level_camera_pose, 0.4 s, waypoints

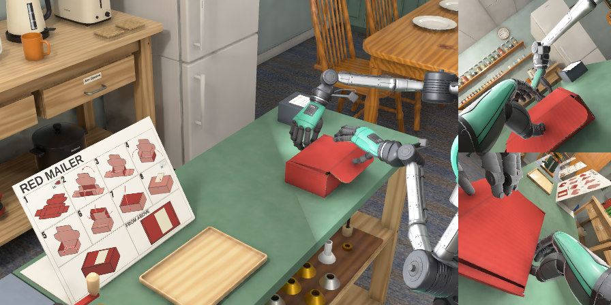R 261 938 1646, 1 100 0, -67 0 -75, 12, tips 15 34 124, 22 62 126, 4 60 125, -12 60 122, -28 62 110. L 362 876 1526, -42 74 52, 47 67 -57, 62, tips 12 -11 124, 21 -88 125, 4 -88 125, -12 -88 122, -28 -90 109. Base. Camera 1805, 1 50 86, 100 -1 0
R565735662501600500433500425012t500500500i500500500m500500500r500500500l500500500 L590719631458574552547567443062t500500500i500500500m500500500r500500500l500500500 B500500500

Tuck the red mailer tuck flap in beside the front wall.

R565734661501600500434500425012i500499500 L598731625450562561540579453067t502506500m500501500r500501500l500501500
